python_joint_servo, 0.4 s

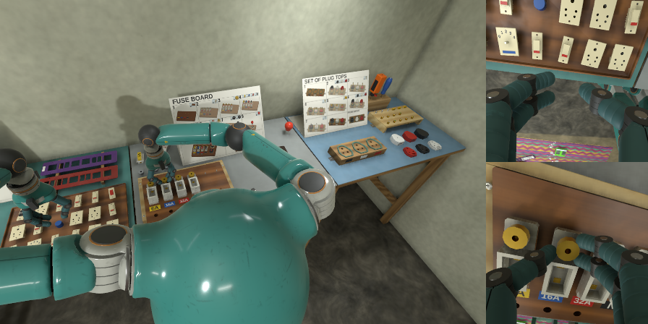R joints 92 8 -72 65 -99 90 -33, 445 115 64, 1 -4 -100, 30 -95 4, 18, tips 0 -19 145, 12 18 147, -12 15 147. L joints 73 115 -70 125 -74 77 -58, 298 436 173, 0 0 -100, 9 -100 0, 25, tips 0 22 145, 12 -21 146, -12 -21 146. Torso joints 485. Base. Camera -252 89 856, 63 -28 -72, -35 -93 6
right.servo_j([1.601, 0.137, -1.258, 1.135, -1.734, 1.575, -0.569])
right.gripper.move(0.018)
right.move_thumb(0.000, -0.019, 0.145)
right.move_index(0.012, 0.018, 0.147)
right.move_middle(-0.012, 0.015, 0.147)
left.servo_j([1.282, 2.016, -1.215, 2.176, -1.289, 1.352, -1.016])
left.gripper.move(0.025)
left.move_thumb(0.000, 0.022, 0.145)
left.move_index(0.012, -0.021, 0.146)
left.move_middle(-0.012, -0.021, 0.146)
torso.move(0.485)
base.move(0.000, 0.000, 0.000)

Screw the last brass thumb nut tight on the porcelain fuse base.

right.servo_j([1.617, 0.159, -1.239, 1.166, -1.713, 1.574, -0.677])
right.gripper.move(0.000)
right.move_thumb(0.000, 0.005, 0.135)
right.move_index(0.012, -0.002, 0.139)
right.move_middle(-0.012, -0.005, 0.139)
left.move_index(0.012, -0.020, 0.146)
left.move_middle(-0.012, -0.020, 0.146)
